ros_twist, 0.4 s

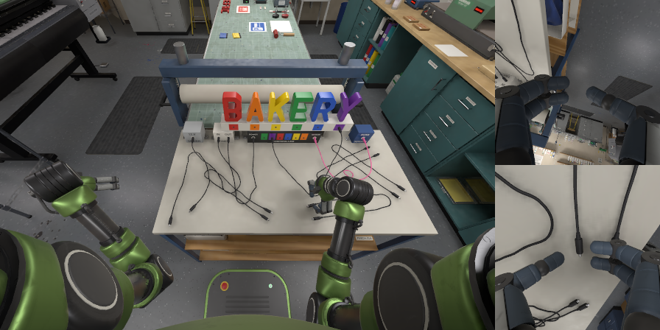R 415 -269 32, -2 7 -100, -96 -28 0, 32, tips 0 -25 129, 12 24 131, -12 24 130. L 424 488 153, 48 -12 -87, -10 98 -19, 21, tips 0 20 130, 12 -18 131, -12 -18 131. Base. Head 0 55. Camera 104 1 739, 57 0 -82, 0 -100 0

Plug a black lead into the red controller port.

right_twist: {linear: {x: -0.007, y: -0.002, z: -0.050}, angular: {x: -0.02, y: 0.00, z: 0.00}}
right_gripper: {position: 0.022}
right_thumb: {thumb_x: 0.000, thumb_y: 0.013, thumb_z: 0.000}
right_index: {index_x: 0.000, index_y: -0.012, index_z: 0.000}
right_middle: {middle_x: 0.000, middle_y: -0.013, middle_z: 0.000}
left_twist: {linear: {x: 0.000, y: 0.000, z: 0.000}, angular: {x: 0.00, y: 0.00, z: 0.00}}
left_gripper: {position: 0.021}
left_thumb: {thumb_x: 0.000, thumb_y: 0.000, thumb_z: 0.000}
left_index: {index_x: 0.000, index_y: 0.000, index_z: 0.000}
left_middle: {middle_x: 0.000, middle_y: 0.000, middle_z: 0.000}
cmd_vel: {linear: {x: 0.000, y: 0.000}, angular: {z: 0.000}}
head: {pan: 0.00, tilt: 0.00}
